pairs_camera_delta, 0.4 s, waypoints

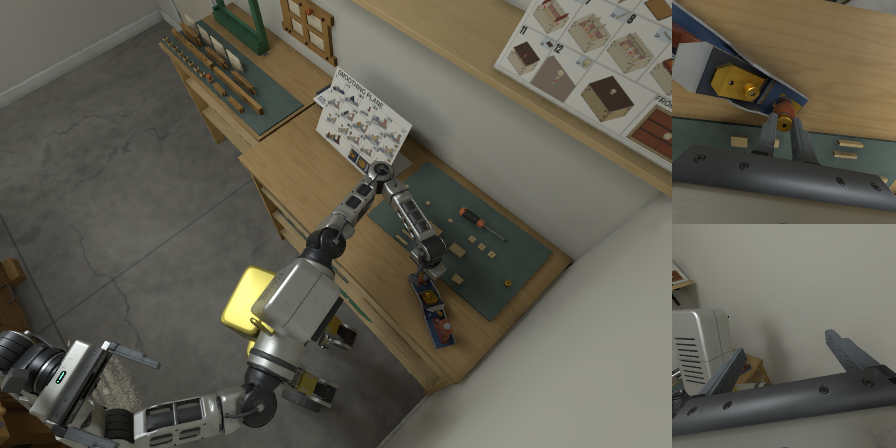R -321 281 601, 93 36 1, -31 82 -48, 110. L 294 167 1285, 7 46 88, -60 -69 41, 20. Base. Camera 1321, -7 -46 -88

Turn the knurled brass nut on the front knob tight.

R: position x=+0 y=+0 z=+0 | L: position x=+0 y=+0 z=+0 rotation rx=+3.6 ry=+23.6 rz=+45.2 grip=-4 | base forward=+0 left=+0 turn_left=+0.0
